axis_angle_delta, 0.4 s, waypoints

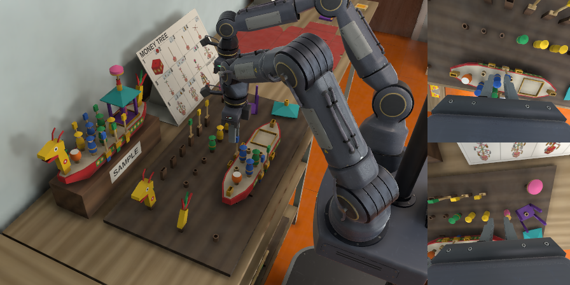R 584 -186 948, -1 0 -100, 0 -100 0, 22. L 459 34 936, 0 0 -100, 13 -99 0, 22. Base. Camera 81 943 1746, 33 -68 -65, -90 -44 0

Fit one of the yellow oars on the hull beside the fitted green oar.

right position: 4.9 4.7 -2.7; rotation: 0.25 -0.78 -0.58 0.4
left position: 1.0 10.1 -0.3; rotation: 0.00 0.00 1.00 30.5; gripper: 2.5
base: 0.0 0.0 0.0
